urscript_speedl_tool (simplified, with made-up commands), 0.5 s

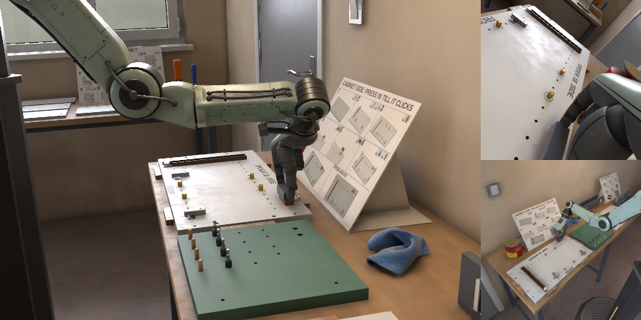R 89 423 1194, 0 100 3, -20 -3 98, 35, tips 19 19 149, 19 92 150, 8 55 75, -13 52 68. Base. Camera 457, -1 28 96, 100 4 0

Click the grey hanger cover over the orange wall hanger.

speedl(in_tool([0.003, -0.001, 0.036, 0.00, 0.00, 0.00]), a=5)
rq_move(213)
set_thumb([0.001, 0.023, -0.006])
set_index([0.006, -0.025, -0.006])
set_middle([0.000, -0.002, 0.002])
set_ring([0.000, 0.000, 0.000])
set_base([0.000, 0.000, 0.000])
